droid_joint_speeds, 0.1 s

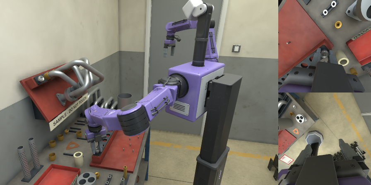R joints 169 2 -19 90 30 -94 9, 468 -379 1267, 0 0 -100, 0 -100 0, 94. L joints 93 106 64 119 -78 -84 -159, 328 473 893, 0 0 -100, 34 94 0, 27. Torso joints 818. Base. Camera -348 932 1523, 61 -71 -36, -75 -66 2

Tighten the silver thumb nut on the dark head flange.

[0.00, 0.00, 0.00, 0.00, 0.00, 0.00, 0.00, 0.00, 0.00, 0.00, 0.00, 0.00, 0.00, 0.00, 0.00, 0.85, 0.000, 0.000, 0.000, 0.00]
